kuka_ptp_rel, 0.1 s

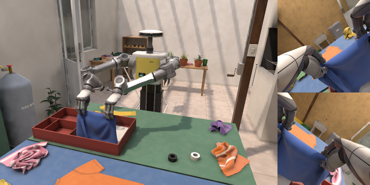R joints 64 50 -61 89 34 -59 62, 837 -236 1041, 26 0 -96, 96 1 26, 4, tips 17 42 133, 27 61 136, 6 63 137, -11 57 132. L joints 93 23 -97 74 43 -58 94, 836 -55 1041, 26 0 -97, -97 0 -26, 3, tips 18 -47 132, 24 -67 136, 7 -65 136, -12 -60 132. Torso joints 749. Base. Camera 1819 425 1595, -90 -27 -34, -29 96 2

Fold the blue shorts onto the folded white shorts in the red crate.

R: PTP_REL {A1 -0.80, A2 0.14, A3 0.04, A4 0.70, A5 -0.81, A6 0.00, A7 0.55}
R: GRIP(0.0)
L: PTP_REL {A1 -0.51, A2 0.22, A3 -0.02, A4 1.10, A5 -0.96, A6 -0.56, A7 0.92}
L: GRIP(0.0)
